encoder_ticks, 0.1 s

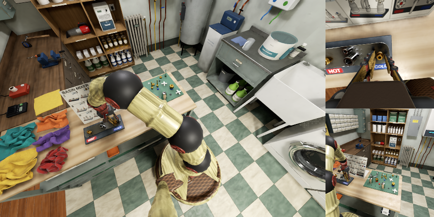R joints -39 25 29 83 0 43 39, 509 393 65, 0 0 -100, 0 -100 0, 31. Torso joints 245. Base. Camera 39 172 860, 46 -19 -87, -38 -93 1
1600,2334,2374,2989,2048,2542,2497,31,245,0,0,2048

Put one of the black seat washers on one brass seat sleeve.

1601,2324,2370,2992,2048,2553,2497,31,245,0,0,2048
